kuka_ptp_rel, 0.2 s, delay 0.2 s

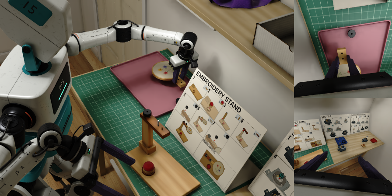R joints 78 91 -40 125 87 -78 -149, 461 -383 344, 76 7 -64, 9 -100 0, 128. L joints 86 43 -84 55 -103 101 -40, 548 446 72, -15 19 -97, -77 -63 0, 31. Torso joints 313. Base. Camera 621 -1086 1275, -11 75 -65, 99 14 0

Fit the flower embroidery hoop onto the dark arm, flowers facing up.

R: PTP_REL {A1 0.02, A2 0.02, A3 0.03, A4 0.05, A5 0.02, A6 -0.03, A7 0.03}
L: PTP_REL {A1 0.17, A2 1.32, A3 0.18, A4 2.56, A5 -0.16, A6 -0.44, A7 0.30}
L: GRIP(21.7)
